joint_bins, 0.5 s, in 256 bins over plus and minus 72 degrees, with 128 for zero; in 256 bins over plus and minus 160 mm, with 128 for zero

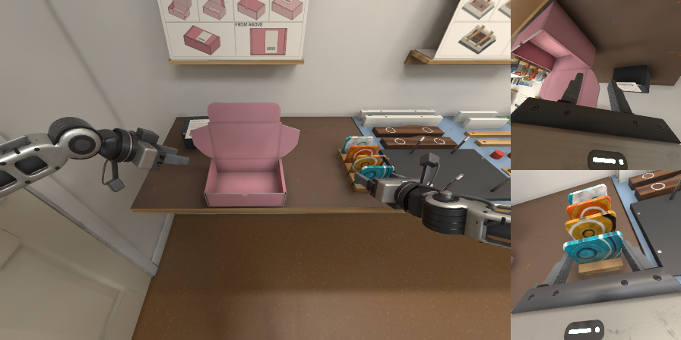R joints 61 78 -99 116 -13 -38 -78, 483 -346 63, 87 1 -50, 1 -100 0, 89. L joints 47 65 -55 111 77 -44 -2, 498 207 130, 52 -51 -69, 67 74 -5, 46. Torso joints 468. Base. Head 0 47. Camera 119 0 481, 68 0 -73, 0 -100 0

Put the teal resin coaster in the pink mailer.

128 128 128 128 128 128 128 183 141 100 138 65 184 83 24 107 128 128 128 128 128 128
